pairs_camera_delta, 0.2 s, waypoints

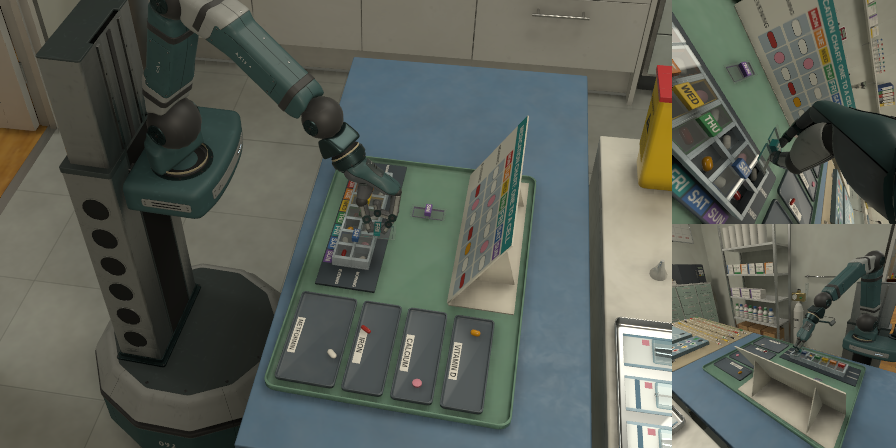R 77 5 1691, -6 92 39, 99 10 -8, 1, tips 15 36 124, 16 60 125, 7 44 69. Base. Camera 1275, -3 -71 -70

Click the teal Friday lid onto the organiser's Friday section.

position x=-22 y=-21 z=+18 rotation rx=+5.0 ry=+5.0 rz=+2.5 grip=-1 thumb thumb_x=+0 thumb_y=+3 thumb_z=-1 index index_x=+0 index_y=-2 index_z=-1 middle middle_x=+0 middle_y=+0 middle_z=+0 | base forward=+0 left=+0 turn_left=+0.0
